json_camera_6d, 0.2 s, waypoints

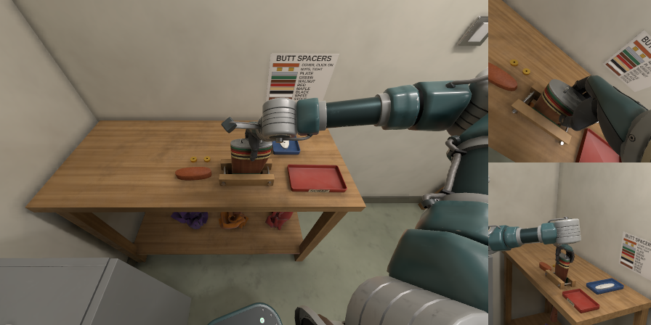R 23 -38 589, -10 65 75, -14 -75 64, 40, tips 15 19 125, 21 76 126, 4 73 126, -12 71 122, -27 78 110. Base. Head -18 48. Camera 1365, 1 -66 -75
{"arm": {"position": [0.023, -0.038, 0.589], "rotation": [-0.984, 0.043, -0.172, -0.144, -0.755, 0.640], "gripper": 0.040, "thumb": [0.015, 0.019, 0.125], "index": [0.021, 0.076, 0.126], "middle": [0.004, 0.073, 0.126], "ring": [-0.012, 0.071, 0.122], "little": [-0.027, 0.078, 0.110]}, "base": [0.000, 0.000, 0.000], "head": [-0.307, 0.838]}

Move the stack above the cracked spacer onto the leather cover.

{"arm": {"position": [0.023, -0.037, 0.588], "rotation": [-0.984, 0.043, -0.172, -0.144, -0.755, 0.640], "gripper": 0.025, "thumb": [0.015, 0.023, 0.124], "index": [0.021, 0.072, 0.125], "middle": [0.004, 0.071, 0.125], "ring": [-0.012, 0.067, 0.122], "little": [-0.027, 0.071, 0.110]}, "base": [0.000, 0.000, 0.000], "head": [-0.306, 0.837]}
